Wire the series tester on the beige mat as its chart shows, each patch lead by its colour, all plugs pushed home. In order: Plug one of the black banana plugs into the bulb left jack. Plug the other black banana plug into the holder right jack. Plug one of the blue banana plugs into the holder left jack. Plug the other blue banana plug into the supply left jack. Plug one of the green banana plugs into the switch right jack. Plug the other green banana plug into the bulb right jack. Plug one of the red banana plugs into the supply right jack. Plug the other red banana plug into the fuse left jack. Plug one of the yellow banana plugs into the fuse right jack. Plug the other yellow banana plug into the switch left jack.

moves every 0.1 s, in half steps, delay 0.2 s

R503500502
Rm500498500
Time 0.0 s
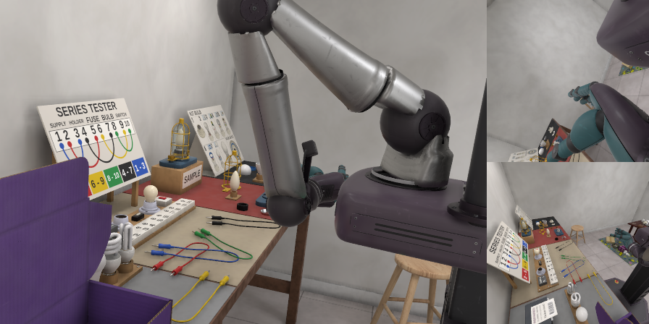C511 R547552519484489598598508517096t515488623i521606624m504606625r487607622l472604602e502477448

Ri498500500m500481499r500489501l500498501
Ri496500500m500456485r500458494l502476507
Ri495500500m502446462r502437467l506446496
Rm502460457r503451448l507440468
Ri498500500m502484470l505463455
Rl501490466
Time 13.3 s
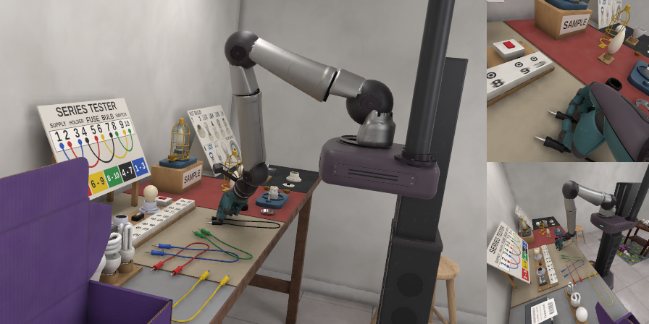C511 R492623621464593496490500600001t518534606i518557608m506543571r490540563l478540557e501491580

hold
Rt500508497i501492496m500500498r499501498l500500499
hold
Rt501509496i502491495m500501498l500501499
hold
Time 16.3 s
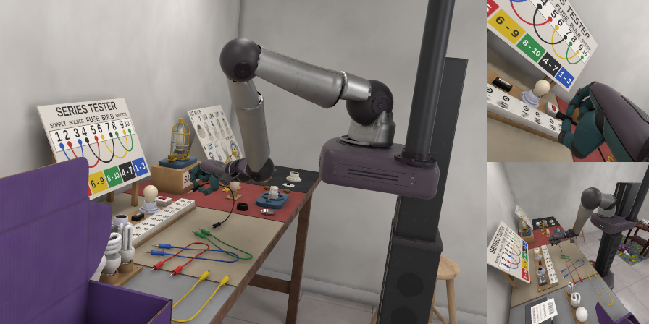C511 R474596613456580540427442536002t518534607i519556608m506545563r490543556l478541551e500498540

R482492493532468498500
R482492493532468498500
R482494493532468498500
R482494493532468498500
R482496493532468498500
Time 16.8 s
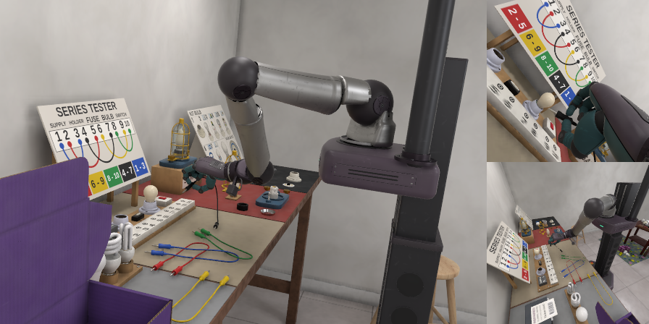C511 R469594612447571547421439502002t518534607i518557609m506545563r490543556l478541551e500508535

R484496495534466496500
R484498495532468498500e507560485
R485498496531468497500
R484500495531468497500
R487500497532468498500
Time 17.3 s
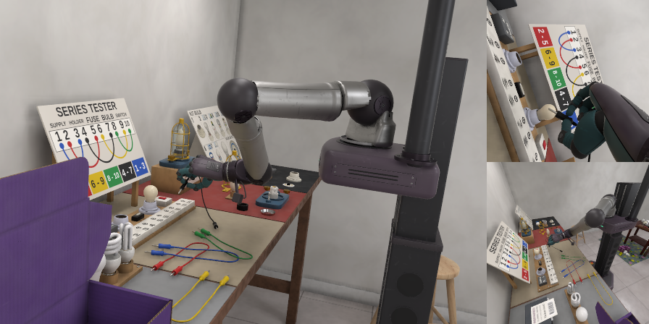C511 R464593610437560549423445467002t518534607i518557609m506545563r490543556l478541551e501520531

R487502497532468498500
R487502497532468498500
R487502497532466498500
R487502500532466498500
R487504500532468498500
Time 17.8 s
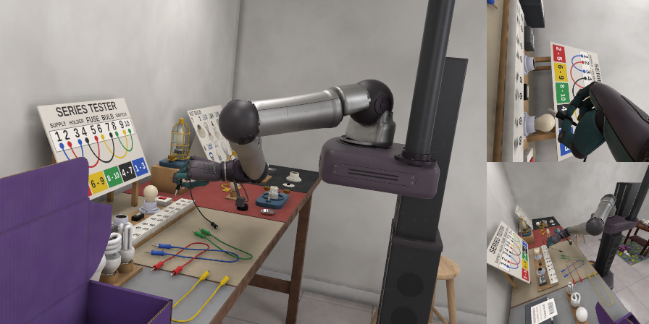C511 R460593609426550546434459437002t518534607i518557609m506545563r490543556l478541551e503532530

R487506500531468497500
R487506500531468497500
R487508500532468498500e505536519
R486510502532468498500e500526523
R484516500531470497500e498522524
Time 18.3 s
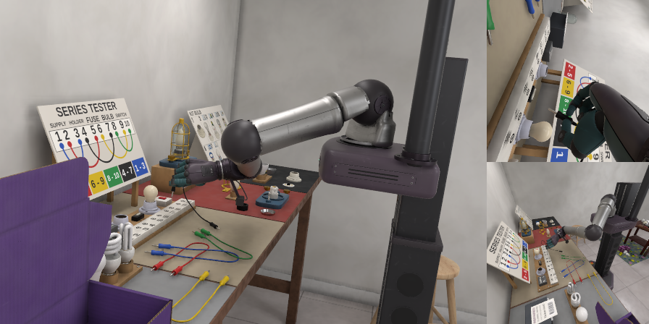C511 R457594608417541537452479415002t518534607i518557609m506545563r490543556l478541551e505544533

R480524502527474496500e497516526
R480532499520478498500e496510525
R483540502513488500500e494504526
R490538503e494500521
R496526502e496498512
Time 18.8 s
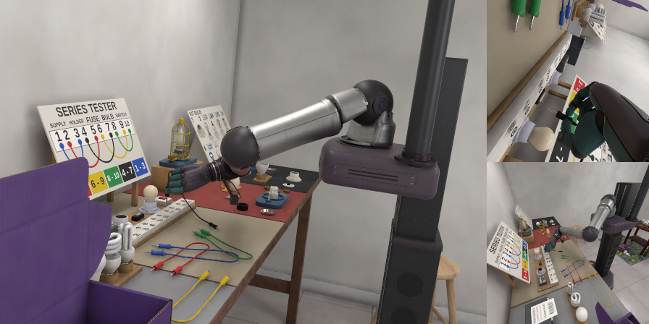C511 R452599608411536527470499405002t518534607i518557609m506545563r490543556l478541551e505548538

hold
hold
hold
R507500508
R509502515
R511504522
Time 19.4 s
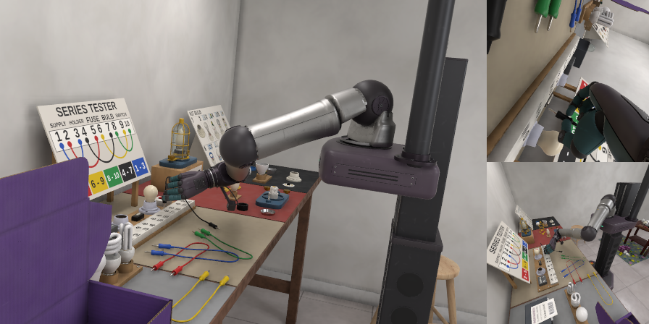C511 R451603608411536527471500404002t518534607i518557609m506545563r490543556l478541551e504548540

R509504520
R507504513
R505502507
hold
hold
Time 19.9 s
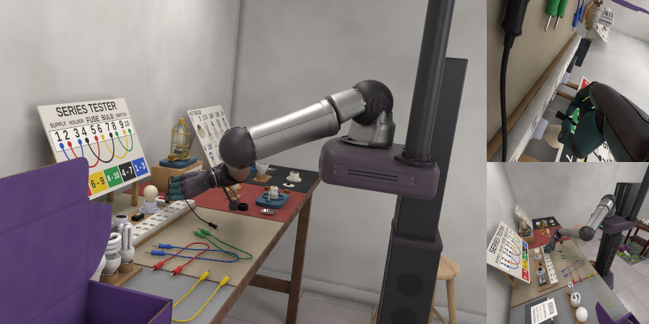C511 R452604611411536527471500404002t518534607i518557609m506545563r490543556l478541551e504550544

hold
hold
hold
hold
hold
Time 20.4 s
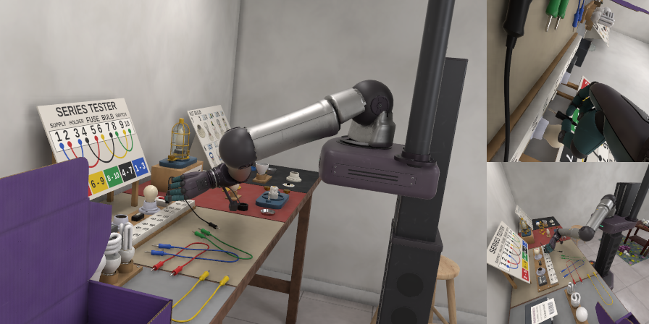C511 R452604612411536527471500404002t518534607i518557609m506545563r490543556l478541551e504550544

hold
R502500501
R499502502
R499504502
R502506501
R503508500
R503510500e497494508
Re495492509
hold
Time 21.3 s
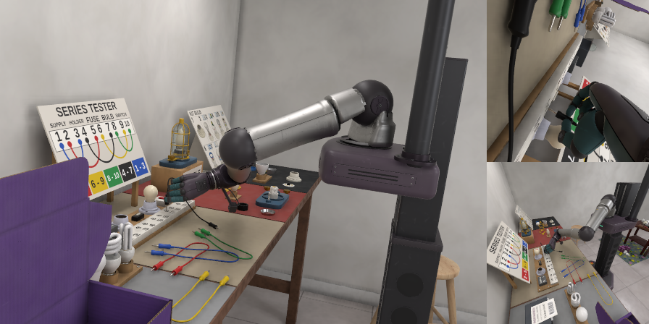C511 R452606612411536527471500404002t518534607i518557609m506545563r490543556l478541551e504550544

hold
hold
R502500497i501493496
R502504494t501509495
R502508494500498500500
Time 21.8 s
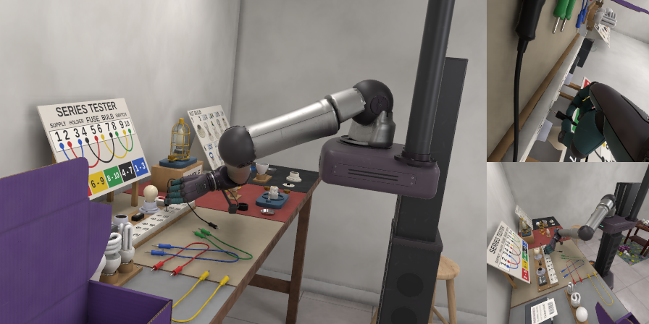C511 R452607611411536527471500404002t518534607i518557609m506545563r490543556l478541551e504549545

R504512495i502492495
R504514498t502510496i502491495e498500506
R504516501t502511495i502490494e494494511
R505516504t502513493i502488492e493490515
R505512504t503512494i502489493m500501499e493488515
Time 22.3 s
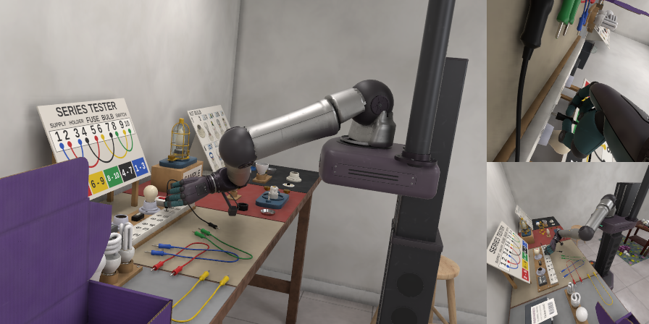C511 R452609610410536527472500404001t518535606i519557609m506545563r490543556l478541551e504550545

R506514502t503513493i502488492
R505516504t503514492i501486491
R503516502t504516491i503485490
R505518504t505518490i503483489
R506514505
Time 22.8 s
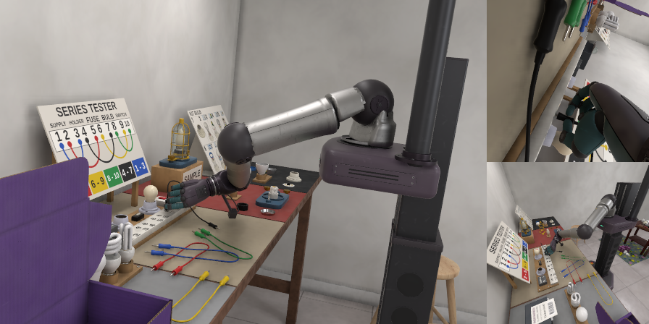C511 R452610610410535526472500404001t516535606i520557609m506546562r490543556l478541551e503547547

hold
R503506502
R501504498
R501500498
R500494500
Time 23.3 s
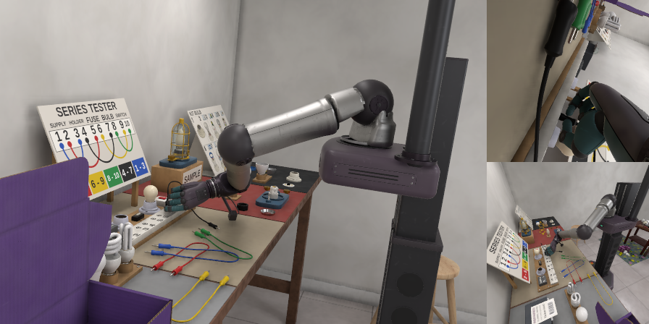C511 R452612611410535526472500404002t517535607i519557609m506546562r490543556l478541551e503548548

R500490500
R500488500t505516490i503485490
R500488500t504517490i503484489
Rt502518489
hold
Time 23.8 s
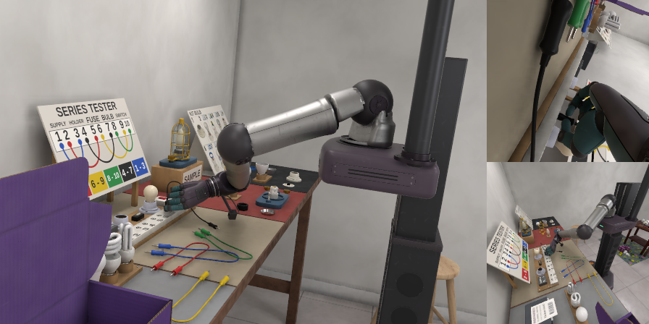C511 R452611610411536527471500404002t520534607i519556609m506546562r490543556l478541551e503548547

hold
hold
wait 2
Rt500514492i502488492
R506498499t500505498i501496498
R519492495t500499500i499501500
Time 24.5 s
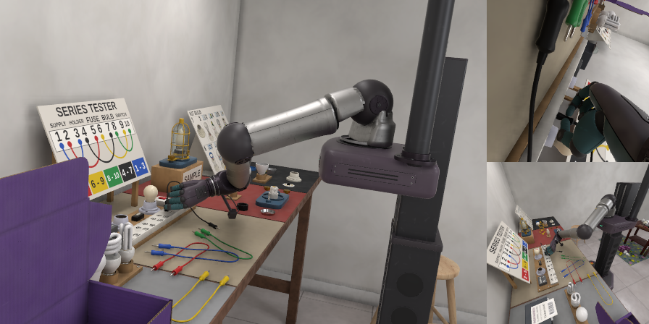C511 R452611610410536527472500404001t521535607i519556609m506546562r490543556l478541551e502547547

R539484490498502496500t499499500
R557470487493504489500t500497500i499503499
R565462486488506483500t499494500i499507500m500499504r500498503l500500501
R562460490482510475500t497488499i498514499m500499506r500499503l501497503
R552462496478512467500t497497499i499506499m500500506r500498507l501498505
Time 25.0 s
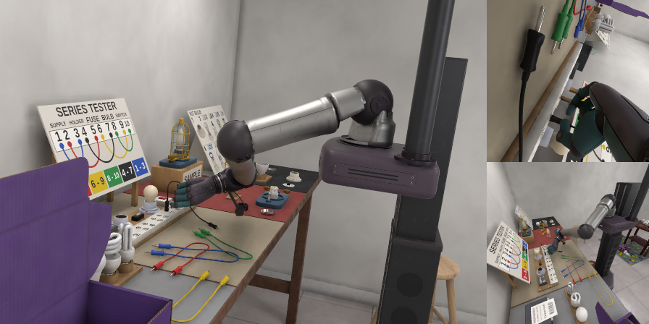C511 R459607608412539527470499405004t521533607i519558608m506545562r490543556l478541551e502546545

R540466498476512463500t498494500i499507499m500500506l501499503
R532470502476512463500t499500500i500501500m500499505r500500504l500500502e493468492
R527476501476512463500t499499500m500499504r500500502l500500502
R523478503476512463500t499505499i500495500m500499503r500499503l500500504
R522480505476512463500t500502499i500498499r500499502l501500503
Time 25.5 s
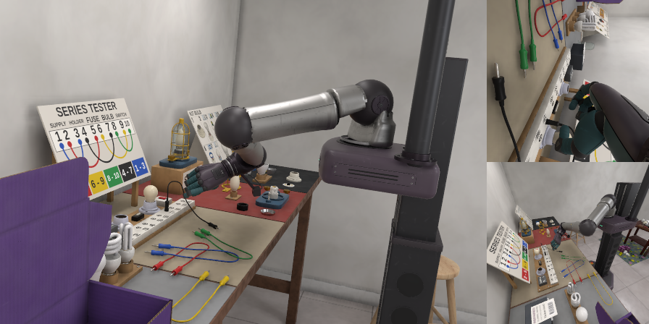C511 R469601607428564526461492408017t518524607i517569608m506544572r490541564l478539556e501537541

R521482506474514462500t501507498i501494498m500500499r500500499l501500500e488452516
R519484508474514462500t500500499i500498500m500501500r500501500l501500500e483430528
R517486508476514463500t500506498i501493498m500500498r500500498l500500499e483416538
R517488508475512464500t500499501i500499501m500500501r500500501l500500501e484410546
R517492508476512463500t501505499i501494498m500500499r500500499l500500499
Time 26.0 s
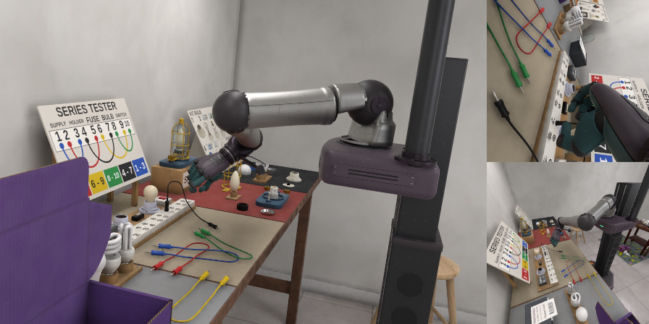C511 R474598608452586517449489415009t517529605i518564607m506544573r490540565l479539559e498528543

R515494510476512463500t500498502i499503502m500500502r500500501l500500501e494452539
R514498508476512463500m500500501r500500501e496478527
R511500509476512463500
R511504509474512462500
R511508509474514462500e497484546
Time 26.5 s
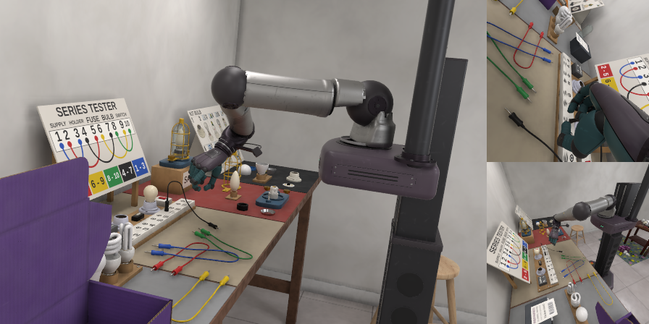C511 R478597609479598503438489422008t518530606i518564608m506543574r490540566l478539559e496515551

R511510509476514463500e498480547
R509514507476514463500
R509520507477512464500
R508524506478510467500
R509532505481510472500
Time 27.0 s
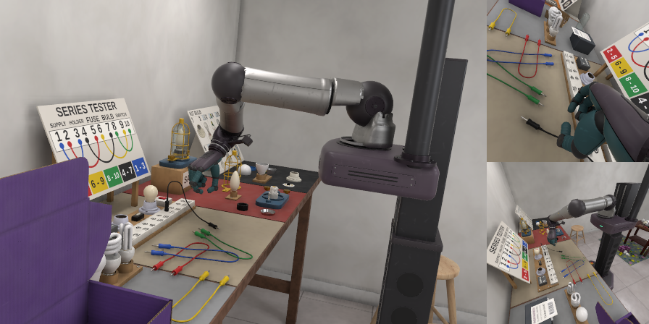C511 R481600610507599485428495431009t517530607i518564608m506543574r490540566l478539560e496512560

R510540503486508479500
R510540500492506488500
R507530498495502493500
hold
hold
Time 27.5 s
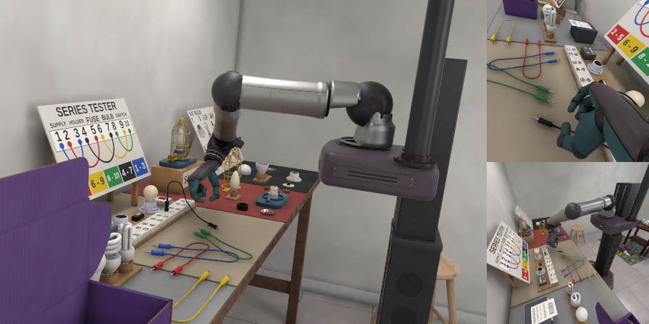C511 R483607610523594473424500435009t517530607i518564608m506543574r490540566l478539560e495518568

R503500500
hold
R504500498
R508510493
R514524486
R520540478
R521548473
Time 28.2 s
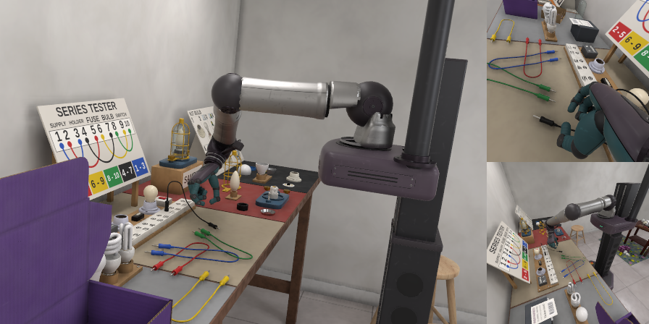C511 R484609610523593473424500435009t517530607i518564608m506543574r490540566l478539560e496519568

R519552477e502534491
R518552481500498500500e503536492
R512542489
R508532493
R504518498
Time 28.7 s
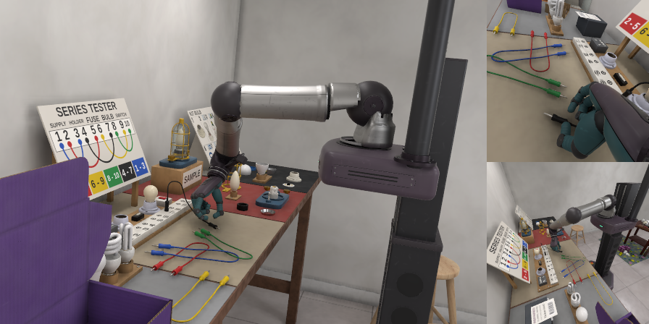C511 R488619605524593473424500435009t517530607i518564608m506543574r490540566l478539560e496525566

hold
hold
Rt500505500i501495500
hold
Ri501495500
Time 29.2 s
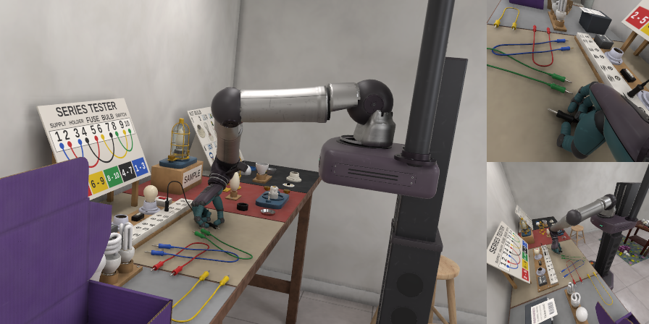C511 R488624604524593473424500435009t517530607i518564608m506543574r490540566l478539560e496528567

Rt500502500i500495500
Rt500499500i500499500
Rt501502497i501496497m500500499r500500499l500500499
Rt501507495i502492494m500500497r500500497l501500497
Rt501511494i502489493
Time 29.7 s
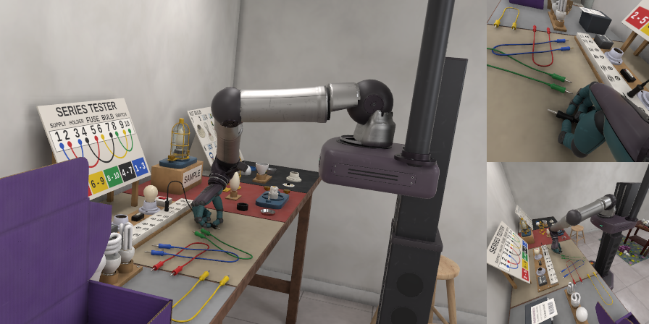C511 R488624604524593473424500435003t517533607i518559609m506543574r490540566l478539560e496528567

Rm500500497r500500497l501501497
Rt501512495i502489495m500500497r500500497
Rm500500497r500500497l500500498
Ri502488494m500500497r500500497l500500498
Rm500500497r500500497l500500498
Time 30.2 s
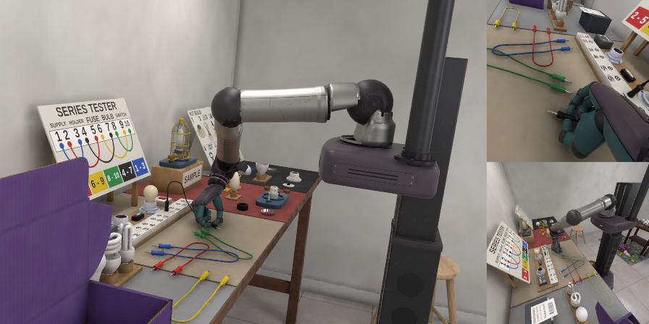C511 R488624604524593473424500435000t518535605i520557607m507543569r490540561l479540555e496528567

hold
Rm500500497r500501498l500501498
hold
R498486499
R497466498m500501498r499501499l500501499
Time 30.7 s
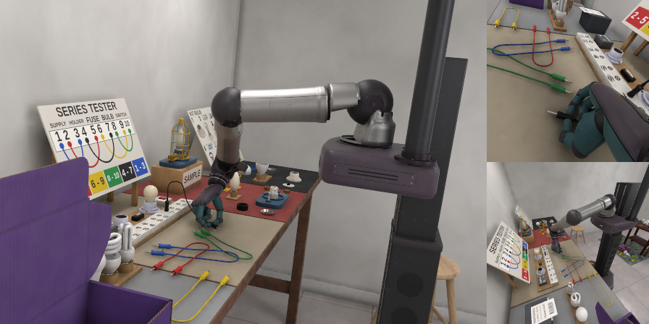C511 R488624604524593473424500435000t517535606i519556607m507544565r490541558l479541552e496528567

R486440489503498505500
R475422480508498512500
R465418470517494521500m500501500r500501499e498436429
R459424465523492529500e504438421
R457438464527490534500e509448415
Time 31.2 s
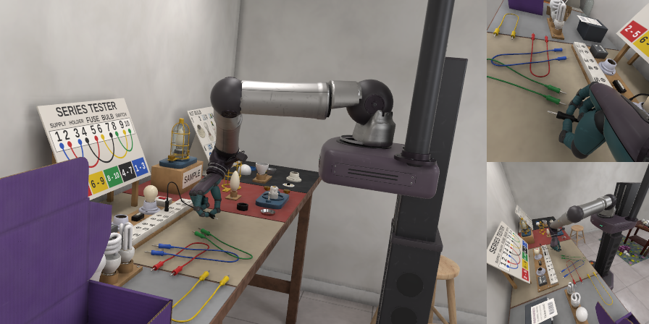C511 R485613602520595476425499434000t517535606i519556607m507545563r490542557l478542551e495521563

R459448465527492537500e514454419
R461458466527492537500
R461464466527490537500
R459468468527490537500
R459470468528490538500
